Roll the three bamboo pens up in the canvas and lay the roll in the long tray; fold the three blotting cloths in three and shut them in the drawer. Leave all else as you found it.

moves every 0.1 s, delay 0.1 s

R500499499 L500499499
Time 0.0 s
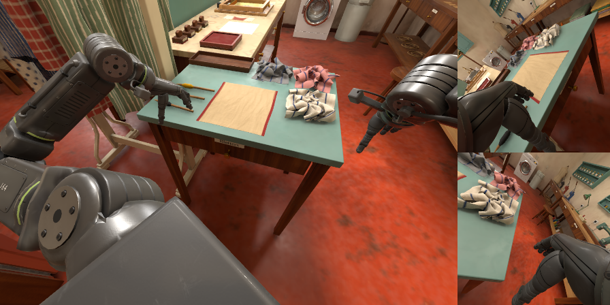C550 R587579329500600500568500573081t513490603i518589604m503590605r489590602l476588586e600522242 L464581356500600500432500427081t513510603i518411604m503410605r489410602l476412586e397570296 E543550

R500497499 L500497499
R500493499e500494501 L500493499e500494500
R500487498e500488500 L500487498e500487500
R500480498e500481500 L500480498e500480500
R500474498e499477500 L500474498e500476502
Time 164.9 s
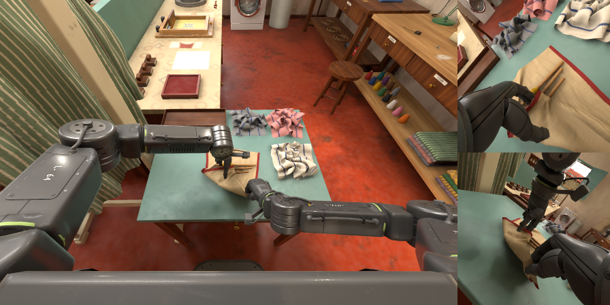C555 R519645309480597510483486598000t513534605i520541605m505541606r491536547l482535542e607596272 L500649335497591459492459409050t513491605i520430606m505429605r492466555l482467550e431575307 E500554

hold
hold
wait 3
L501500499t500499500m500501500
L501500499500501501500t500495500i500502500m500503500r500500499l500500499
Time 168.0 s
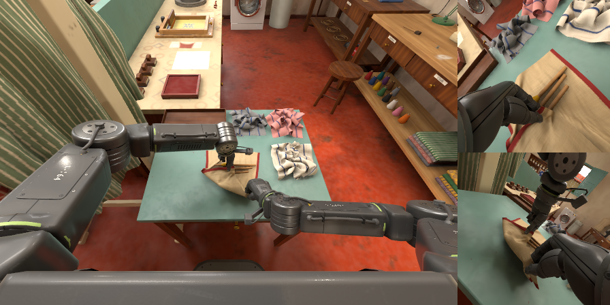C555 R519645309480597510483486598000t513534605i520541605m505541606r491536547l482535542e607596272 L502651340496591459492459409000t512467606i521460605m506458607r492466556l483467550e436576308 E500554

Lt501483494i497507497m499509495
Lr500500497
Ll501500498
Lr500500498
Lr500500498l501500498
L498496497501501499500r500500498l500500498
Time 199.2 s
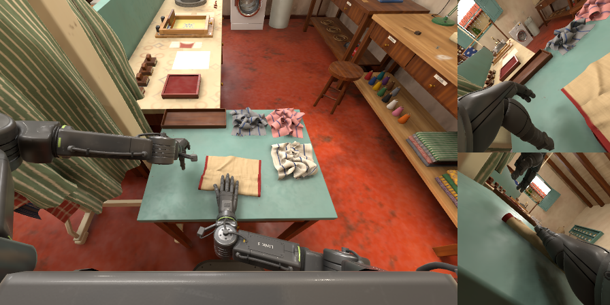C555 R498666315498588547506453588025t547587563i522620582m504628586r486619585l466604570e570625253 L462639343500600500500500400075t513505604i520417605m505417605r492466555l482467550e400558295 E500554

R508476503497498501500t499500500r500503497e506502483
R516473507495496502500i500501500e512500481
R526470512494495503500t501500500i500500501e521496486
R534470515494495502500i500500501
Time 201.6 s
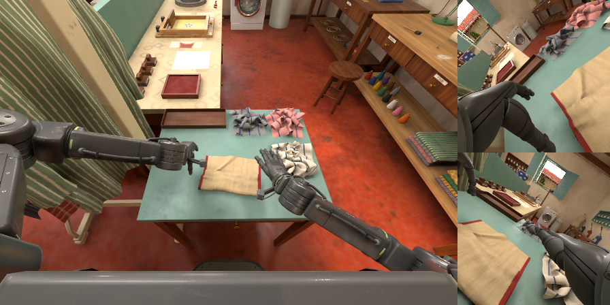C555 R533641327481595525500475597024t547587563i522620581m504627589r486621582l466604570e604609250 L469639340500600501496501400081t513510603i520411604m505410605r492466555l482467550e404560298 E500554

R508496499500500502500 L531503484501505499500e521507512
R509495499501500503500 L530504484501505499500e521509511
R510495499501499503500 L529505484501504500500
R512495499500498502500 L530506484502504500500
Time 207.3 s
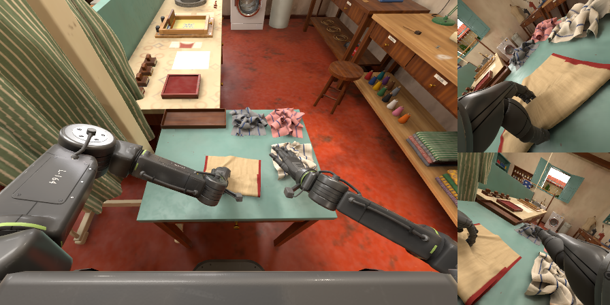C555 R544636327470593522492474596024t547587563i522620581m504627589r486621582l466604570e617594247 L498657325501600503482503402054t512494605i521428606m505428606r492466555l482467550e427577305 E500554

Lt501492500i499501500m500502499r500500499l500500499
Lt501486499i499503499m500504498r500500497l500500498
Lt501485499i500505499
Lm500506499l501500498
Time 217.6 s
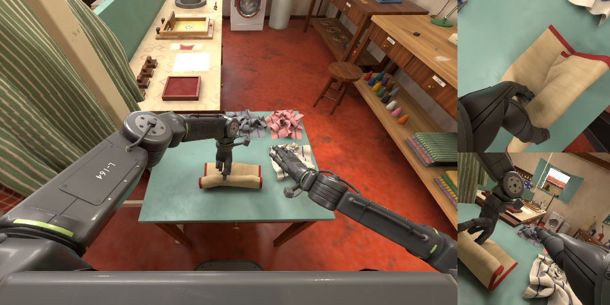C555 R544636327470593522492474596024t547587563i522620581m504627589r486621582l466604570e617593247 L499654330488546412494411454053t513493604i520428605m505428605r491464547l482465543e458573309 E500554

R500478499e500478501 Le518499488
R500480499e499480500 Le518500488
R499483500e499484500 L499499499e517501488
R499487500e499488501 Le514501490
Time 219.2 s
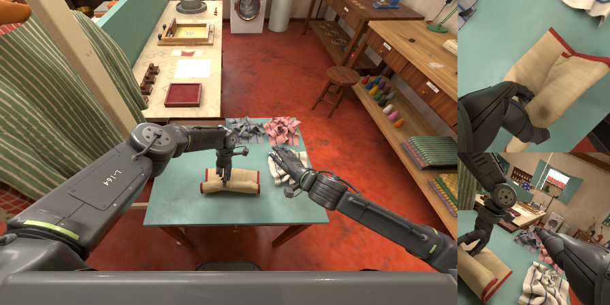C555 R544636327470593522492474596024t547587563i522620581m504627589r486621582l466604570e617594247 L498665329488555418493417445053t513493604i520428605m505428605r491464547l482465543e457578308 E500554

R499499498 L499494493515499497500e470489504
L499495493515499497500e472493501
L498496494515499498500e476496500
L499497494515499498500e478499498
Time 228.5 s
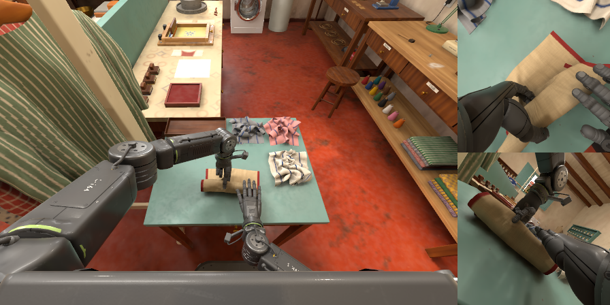C555 R518669311498588547506453588024t547587563i522620581m504627589r486621582l466604570e577624226 L499666329491562422492422438050t513491604i520428605m506429605r491464547l482465543e448588304 E500554

hold
hold
hold
R501500499
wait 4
R500500500
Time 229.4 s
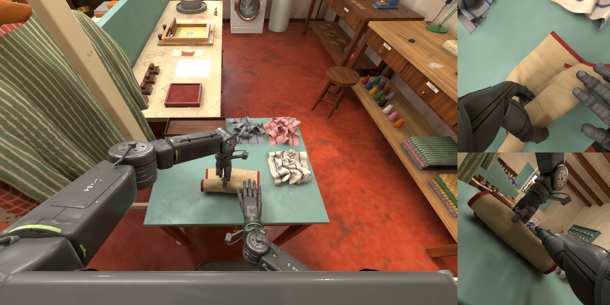C555 R518670311498588547506453588024t547587563i522620581m504627589r486621582l466604570e577624226 L499666329491562422492422438050t513491604i520428605m506429605r491464547l482465543e448588304 E500554

R500503501
R500505502
R500506503
R500505503
R500506503
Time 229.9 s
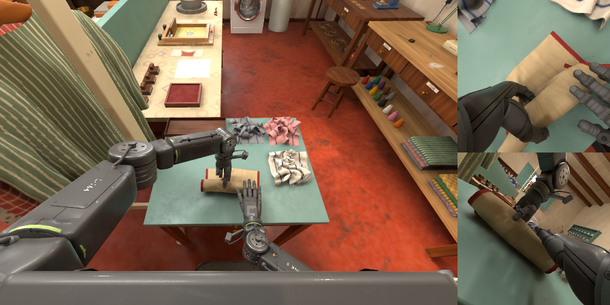C555 R519671312498588547506453588024t547587563i522620581m504627589r486621582l466604570e577624226 L499666329491562422492422438050t513491604i520428605m506429605r491464547l482465543e448588304 E500554

R500506502
R500506502
R500506502
R499506502
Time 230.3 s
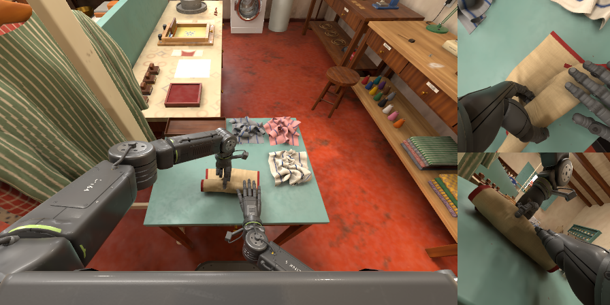C555 R519673313498588547506453588024t547587563i522620581m504627589r486621582l466604570e576624227 L499666329491562422492422438050t513491604i520428605m506429605r491464547l482465543e448588304 E500554

R499506502
R500506502
R500506503
R500506503m500503496
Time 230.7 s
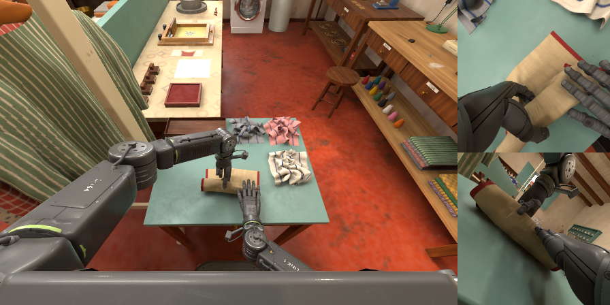C555 R518675314498588547506453588024t547587563i522620581m504627589r486621582l466604570e575625228 L499666329491562422493422438050t513491604i520428605m505429605r491464547l482465543e448588304 E500554

R500506503m500503495
R500506503m500504495 Lt499488499
R500499499500500500500m500504494 L500499499
Rm500503495 Li500509499
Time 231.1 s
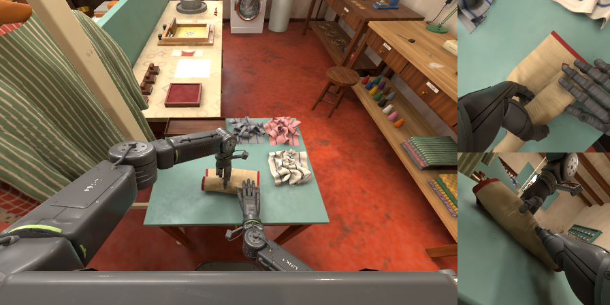C555 R519678315498588547506453588024t547588562i522620581m503628587r486621582l466604570e574625229 L499666329491562422493422438047t515488604i520427605m505429605r491464547l482465543e448588304 E500554

Ri500500501m500502497 Lm500507499
Rm500501498 Lt499490499i499509499m500507499
Li499509500
Rm500501498 Lm500507499
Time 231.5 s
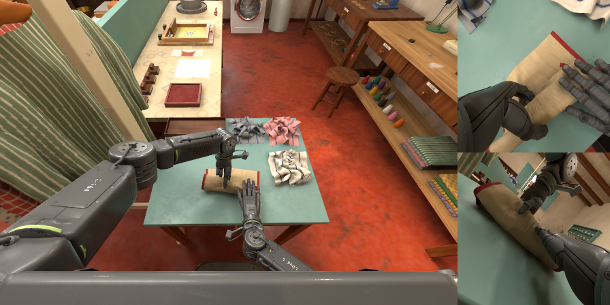C555 R519677315498588547506453588025t547587563i522622580m503629586r486621582l466604570e575625229 L499666329491562422493422438045t514486604i520428605m505430605r491464547l482465543e448588304 E500554

Ri500498502m500501498
Rm500501499
Rm500502497
hold
hold
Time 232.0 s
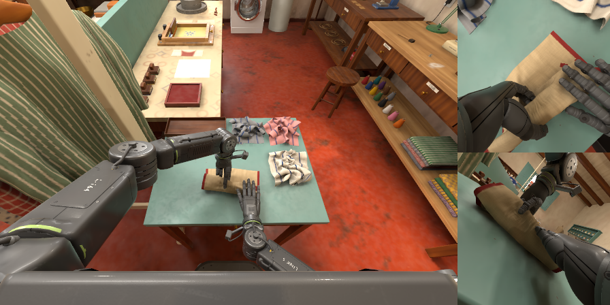C555 R519677315498588547506453588024t547587562i522620582m503628588r486621582l466604570e575625229 L499666329491562422493422438044t514486604i520428605m505431605r491464547l482465543e448588304 E500554

Ri501500500 L499497498t499494500i500507500m500504500r500500501l500500501
Rm500502497 L499494497t499504500i500501500m500498500r500501505l501501503
L499494497t499511500i500496500m500493500r501503506l501502506e497494503
Lt499513500i500495500m500492500r500502506l500501504
Lt499511500i500495500
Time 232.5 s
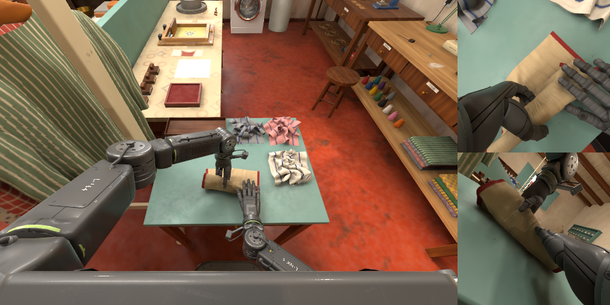C555 R519677315498588547506453588024t547587562i523620582m503627588r486621582l466604570e575625229 L499665328491562422493422438050t513490604i520427605m505428605r492466551l482466546e447588304 E500554

Ri500501499 L500499499t500505500r500499503l500500501
Lt500501500i500499500r500500502l501501502
hold
Ri499500500
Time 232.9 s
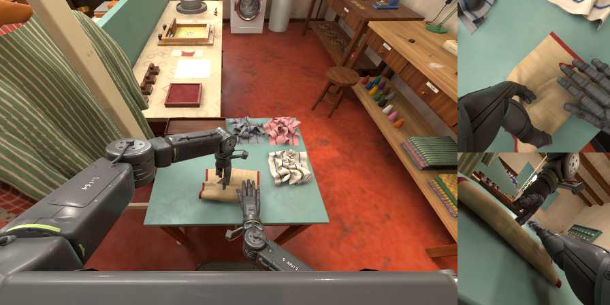C555 R519677315498588547506453588024t547587563i523621581m503627588r486621582l466604570e575625229 L499665328491562422492422438065t513500604i520422605m505422605r492466555l482467549e447587305 E500554

Li500501500
hold
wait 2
L501498501t500502500i500498500m500498500
L501498504501500500500
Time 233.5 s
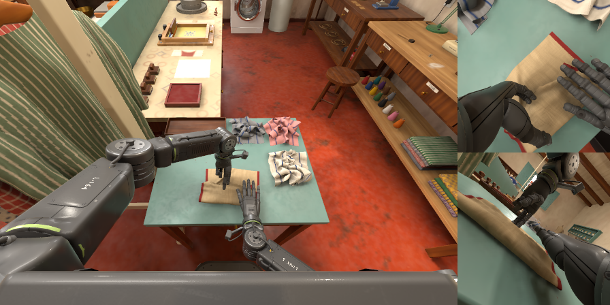C555 R519677315498588547506453588024t547587563i522621581m503627588r486621582l466604570e575625229 L499665328491562422492422438064t512499604i520423605m505422605r492467556l482468550e447587305 E500554

L502496508502500500500e506493504
L501494511503500500500e506490506
L501492513504500500500e506488506
L501490514504500500500e505488505
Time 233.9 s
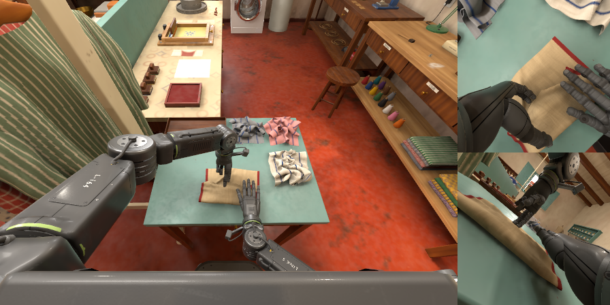C555 R519677315498588547506453588024t547587563i522621581m503627588r486621582l466604570e575625229 L499663331491564424492423436068t512501604i520421605m505420605r492467556l482468550e449585306 E500554

L500489514506500499500e500486506
L499487514509500499500e493484507
L496485514513500498500
L494482514515500498500
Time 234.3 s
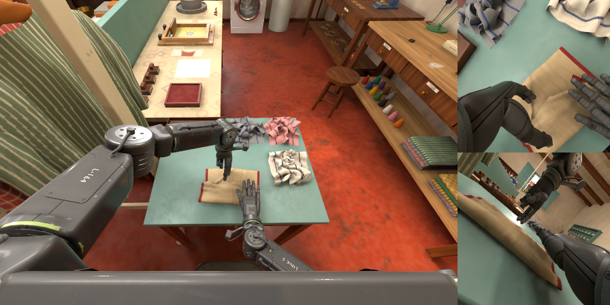C555 R519677315498588547506453588024t547587563i522621581m503627588r486621582l466604570e575625229 L499660337491570429492429430068t512501604i520421605m505420605r492467556l482468550e449580308 E500554

L492479514516500498500
L490477514516500498500
L491478512514500498500
L492482509511500498500
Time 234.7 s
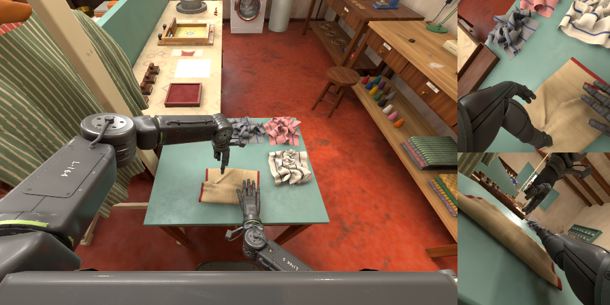C555 R519677315498588547506453588024t547587563i522621581m503627588r486621582l466604570e575625229 L497653343493582444490443418068t512501604i520421605m505420605r492467556l482468550e440574310 E500554

L495488505
hold
hold
hold
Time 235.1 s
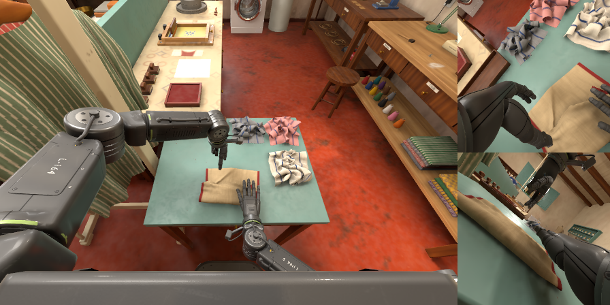C555 R519677315498588547506453588024t547587563i522621581m503627588r486621582l466604570e575625229 L495650345494586450490450414068t512501604i520421605m505420605r492467556l482468550e436570310 E500554

R499499500 L493497497503500499500t500503500i500497500m500497500
R497498500 L484494495505499498500t500508499i500494500m500492500
R495497501 L473491491508498497500m500492500
R493496501 L466489488510498495500i500495499e454487488
R491497501 L463490485511498494500
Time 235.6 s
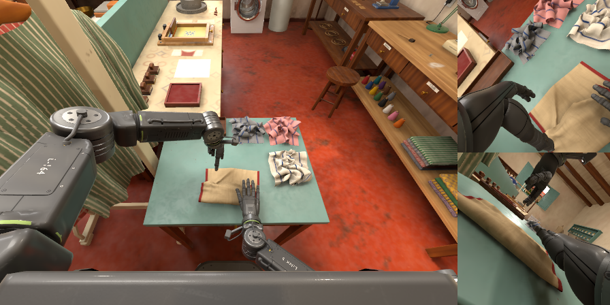C555 R518676315498588547506453588024t547587563i522621581m503627588r486621582l466604570e574625229 L492649344495588453490453412078t512506604i520416606m505415605r492467556l482468550e429568309 E500554

R490498501 L463491483511498494500
R489499501500501500500 L465493482511497494500
R489499501 L466495481511497494500
R487499501 L467498479511498494500
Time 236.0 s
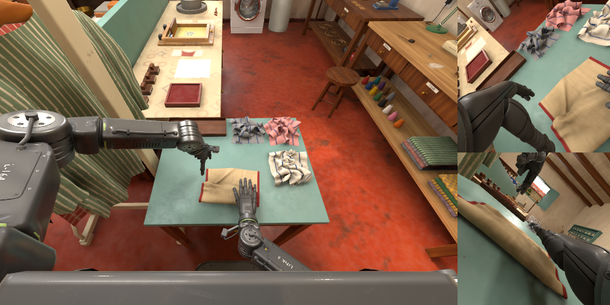C555 R515676316498588547506453588024t547587563i522621581m503627588r486621582l466604570e572626230 L479646339504594467489468406081t512509603i520413605m505412605r492467556l482468550e412565302 E500554

R486500500 L468500478511498494500
R485502500 L469503476511499494500
R484504500 L470505475511499494500
R482506501 L470508473512499494500e467507459
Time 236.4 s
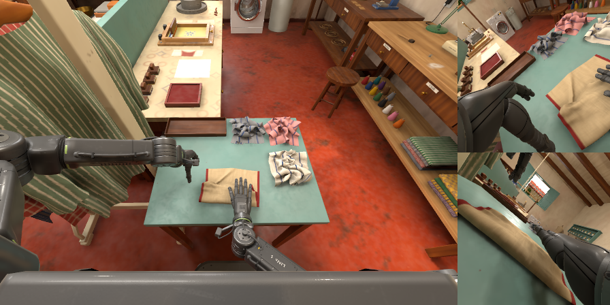C555 R510676316498588547506453588024t547587563i522621581m503627588r486621582l466604570e567627231 L468645333511597481490482402081t512509603i520412605m505412605r492467556l482468550e397567290 E500554

R481506501 L472509472512498494500e471505460
R483506501 L476510474510498495500e477506464
R486505500 L482508479508499496500
R491503499 L490506486
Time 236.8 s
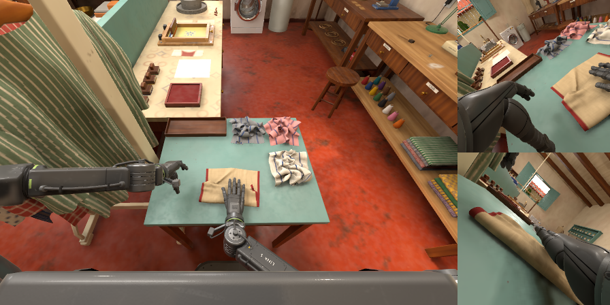C555 R505678317499588547506453588024t547587563i522621581m503627588r486621582l466604570e562627233 L459648325518598493491495401081t512509603i520412605m505412605r492467556l482468550e387569277 E500554

hold
hold
hold
hold
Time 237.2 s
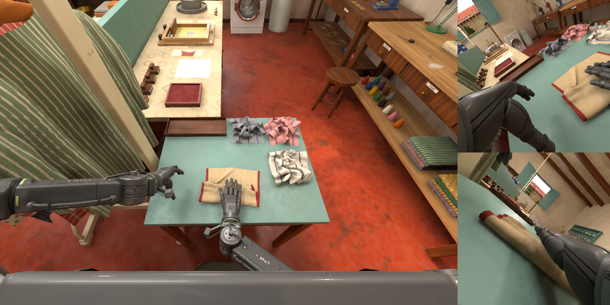C555 R502679317499588547506453588024t547587563i522621581m503627588r486621582l466604570e560628234 L455650321520598499491500400081t512509603i520412605m505412605r492467556l482468550e384570272 E500554

hold
hold
L502499500
hold
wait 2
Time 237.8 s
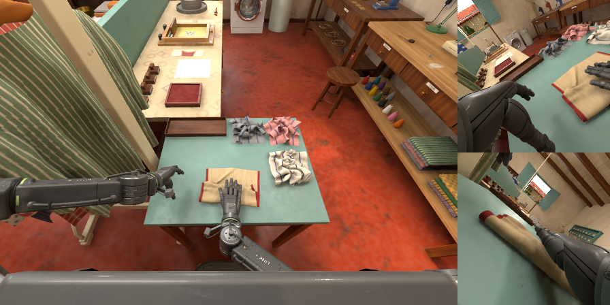C555 R502679317498588547506453588024t547587563i522621581m503627588r486621582l466604570e559628233 L455650321520598498491500400081t512509603i520412605m505412605r492467556l482468550e384570272 E500554

hold
R501501499
R501503500
R501505500
R501506500
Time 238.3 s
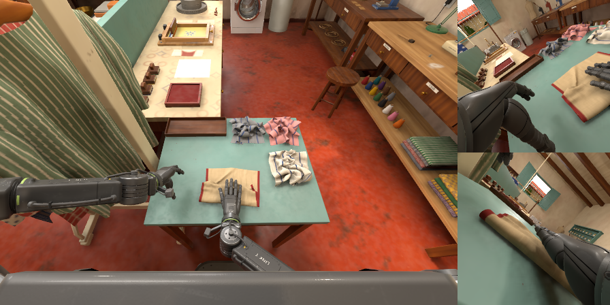C555 R502679317498588547506453588024t547587563i522621581m503627588r486621582l466604570e559628234 L456650321520598498491500400081t512509603i520412605m505412605r492467556l482468550e384570272 E500554

R501506499
R501506499
R501507499
R500507499
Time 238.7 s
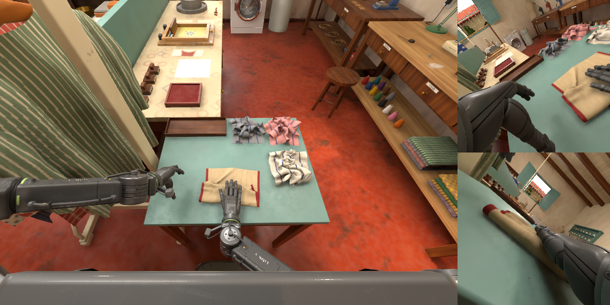C555 R502682317498588547506453588024t547587563i522621581m503627588r486621582l466604570e559628234 L456650321520598498491500400081t512509603i520412605m505412605r492467556l482468550e384570272 E500554

R501507499
R501507499
R501499499m500502497
hold
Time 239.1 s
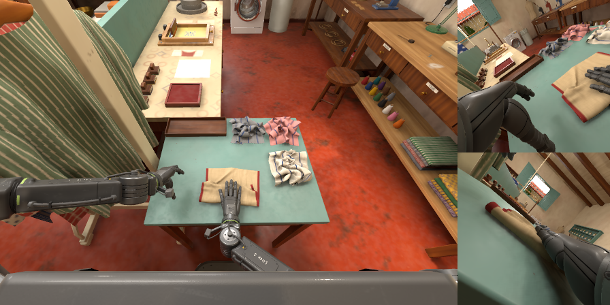C555 R501683318498588547507453588024t546588562i522621581m503628587r486621582l466604570e558628235 L455650322520598498491500400081t512509603i520412605m505412605r492467556l482468550e384570273 E500554

Rm500502497
hold
hold
Rm500502497
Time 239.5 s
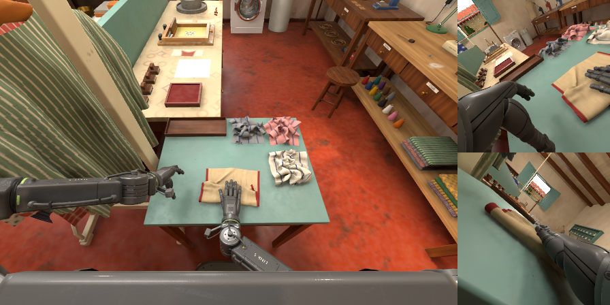C555 R501683317498588547506453588024t546588562i522621581m503627588r486621582l466604570e558628234 L456650321520598498491500400081t512509603i520412605m505412605r492467556l482468550e384570272 E500554

hold
hold
R501500498
R501500494
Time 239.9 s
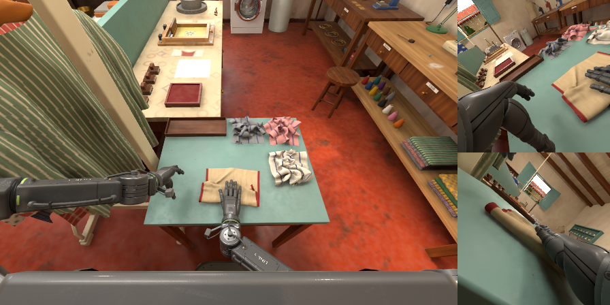C555 R501683317498588547506453588024t546587562i522621581m503627588r486621582l466604570e558628234 L456650321520598498491500400081t512509603i520412605m505412605r492467556l482468550e384570272 E500554

R501501491
R501501490m500503496
R501500490
R501500490t501499501m500503495
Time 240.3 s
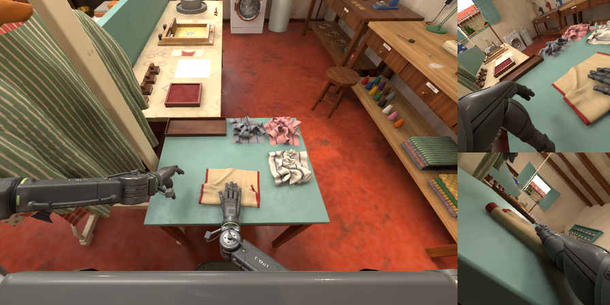C555 R502683315498588547506453588024t546588562i522621581m503628587r486621582l466604570e559628233 L456650321520598498491500400081t512509603i520412605m505412605r492467556l482468550e384570272 E500554

R501501489
R501501489m500502497
R501500489m500501498
R501500490
